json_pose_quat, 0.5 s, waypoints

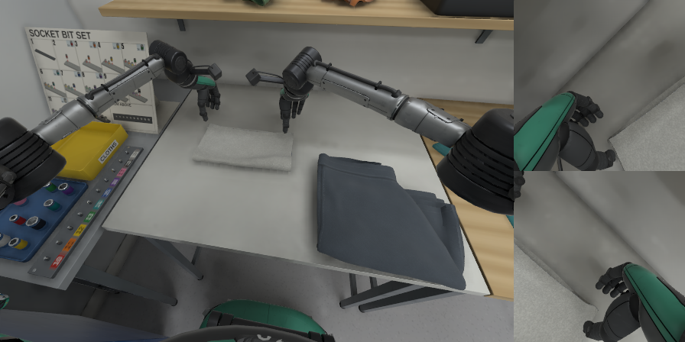R 646 26 878, -9 -1 -100, 99 11 -9, 54, tips 15 12 124, 21 81 126, 4 82 125, -13 82 122, -28 84 109. L 660 267 881, -7 1 -100, -99 14 7, 54, tips 15 -13 124, 21 -81 125, 4 -81 125, -13 -82 122, -28 -84 109. Base. Head 10 45. Camera 134 14 1287, 60 12 -79, 17 -98 -2
{"right": {"position": [0.646, 0.026, 0.878], "rotation": [0.031, -0.668, -0.743, 0.034], "gripper": 0.054, "thumb": [0.015, 0.012, 0.124], "index": [0.021, 0.081, 0.126], "middle": [0.004, 0.082, 0.125], "ring": [-0.013, 0.082, 0.122], "little": [-0.028, 0.084, 0.109]}, "left": {"position": [0.660, 0.267, 0.881], "rotation": [0.024, 0.656, -0.754, -0.028], "gripper": 0.054, "thumb": [0.015, -0.013, 0.124], "index": [0.021, -0.081, 0.125], "middle": [0.004, -0.081, 0.125], "ring": [-0.013, -0.082, 0.122], "little": [-0.028, -0.084, 0.109]}, "base": [0.000, 0.000, 0.000], "head": [0.175, 0.785]}

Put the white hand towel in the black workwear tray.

{"right": {"position": [0.648, 0.047, 0.854], "rotation": [0.041, -0.616, -0.785, 0.053], "gripper": 0.041, "thumb": [0.015, 0.017, 0.124], "index": [0.021, 0.076, 0.126], "middle": [0.004, 0.076, 0.125], "ring": [-0.013, 0.077, 0.122], "little": [-0.028, 0.078, 0.110]}, "left": {"position": [0.656, 0.241, 0.855], "rotation": [0.038, 0.616, -0.785, -0.056], "gripper": 0.035, "thumb": [0.016, -0.030, 0.122], "index": [0.020, -0.071, 0.124], "middle": [0.004, -0.076, 0.124], "ring": [-0.013, -0.077, 0.122], "little": [-0.028, -0.079, 0.109]}}
